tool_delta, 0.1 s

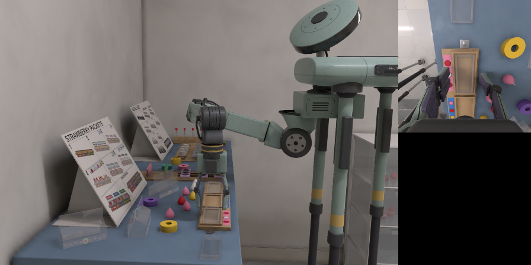R 38 382 1063, 0 100 0, -100 0 7, 63. Base. Camera 447, 0 16 99, 100 -1 0

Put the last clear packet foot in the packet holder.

R543498488500500500502 B500500500
